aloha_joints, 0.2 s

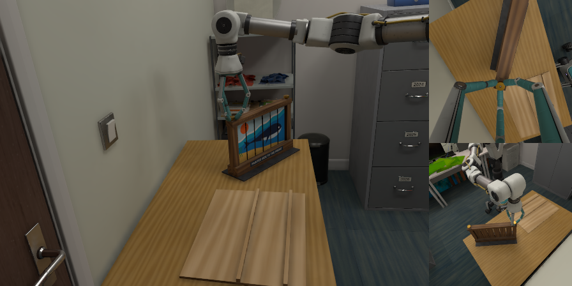R joints 81 52 -56 45 -113 100 52, 649 -535 221, 0 0 -100, -43 90 0, 16, tips 0 -14 198, 12 7 198, -13 7 199. Torso joints 317. Base. Camera 679 574 595, 3 -92 -38, -100 0 -8
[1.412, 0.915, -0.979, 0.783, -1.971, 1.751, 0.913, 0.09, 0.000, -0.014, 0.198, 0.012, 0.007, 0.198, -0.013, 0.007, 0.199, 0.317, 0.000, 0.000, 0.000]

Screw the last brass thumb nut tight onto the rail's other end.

[1.403, 0.910, -0.950, 0.782, -1.994, 1.763, 1.520, 0.01, 0.000, -0.003, 0.194, -0.003, 0.001, 0.193, 0.003, -0.002, 0.193, 0.317, 0.000, 0.000, 0.000]
